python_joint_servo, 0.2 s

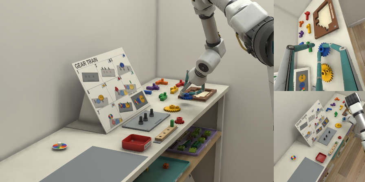R joints -33 128 -76 102 -29 -37 44, 145 -890 66, 14 -76 -64, -12 63 -77, 30, tips 0 -26 199, 17 9 201, -17 9 201. Torso joints 311. Base. Camera 521 1067 611, -7 -96 -26, -100 7 0
arm.servo_j([-0.582, 2.228, -1.330, 1.782, -0.508, -0.647, 0.764])
arm.gripper.move(0.030)
arm.move_thumb(0.000, -0.026, 0.199)
arm.move_index(0.017, 0.009, 0.201)
arm.move_middle(-0.017, 0.009, 0.201)
torso.move(0.311)
base.move(0.000, 0.000, 0.000)

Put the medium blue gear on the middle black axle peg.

arm.servo_j([-0.527, 2.328, -1.369, 1.880, -0.620, -0.696, 0.769])
arm.gripper.move(0.015)
arm.move_index(0.013, 0.008, 0.200)
arm.move_middle(-0.013, 0.008, 0.200)
